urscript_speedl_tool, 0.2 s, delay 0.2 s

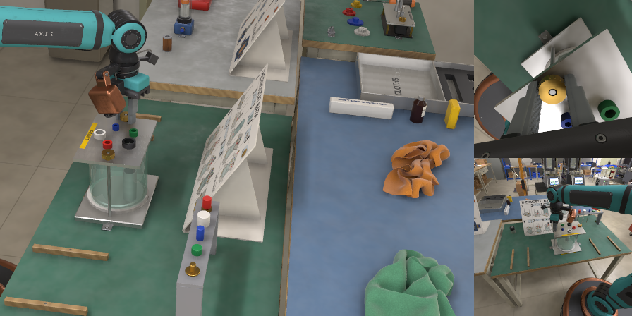R -208 890 1537, 0 100 1, 87 0 -49, 27. Camera 1841, 4 54 84, 100 -7 0

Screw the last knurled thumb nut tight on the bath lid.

speedl(in_tool([0.000, 0.000, 0.000, 0.00, 0.00, 0.03]), a=5)
rq_move(216)
